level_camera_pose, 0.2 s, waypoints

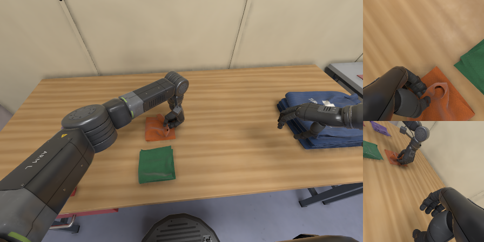R 360 417 302, -13 98 12, -71 -18 68, 41, tips 14 19 124, 21 75 125, 4 75 126, -13 76 122, -28 78 109. L -70 555 434, -67 75 -4, -74 -67 -7, 0, tips 17 -43 122, 21 -59 126, 4 -57 125, -13 -54 122, -28 -55 110. Base. Head -6 49. Camera 1388, 0 77 63, 100 0 0
R590604325487598512429482568041t500500500i500500500m500500500r500500500l500500500 L482639359433575496426433493000t500500500i500500500m500500500r500500500l500500500 B500500500 E500500

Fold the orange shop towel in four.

R590604325487598513429482568041i500499500r500499500l500499500 L483639358441581496419441493011t497511502i500497499m500496500r500492500l500493500
